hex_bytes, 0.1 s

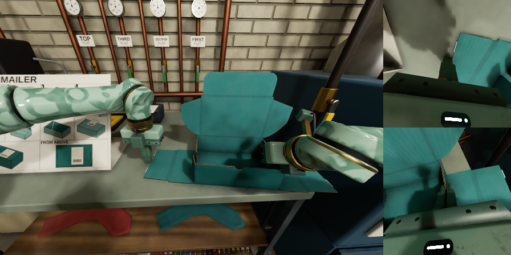R 235 260 303, 6 69 72, 100 0 -9, 2. L -145 294 328, 0 100 0, 100 0 -9, 0. Base. Head 5 28. Camera 1156, 0 47 88, 100 0 0

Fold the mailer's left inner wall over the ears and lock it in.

800800800800800800FF87FF81D800800800800FFF7FF803803800800
